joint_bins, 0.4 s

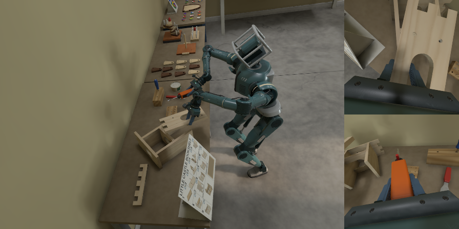R joints 95 58 -107 134 17 -62 -91, 505 -161 164, 88 19 -44, 21 -98 0, 42. L joints 124 39 -116 97 89 -74 66, 562 217 229, 44 13 -89, 19 -98 -5, 40. Torso joints 327. Base. Camera 657 1358 1386, 0 -73 -68, -97 16 -17

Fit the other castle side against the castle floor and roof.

128 128 128 128 128 128 128 75 134 119 118 164 82 135 113 0 128 128 128 128
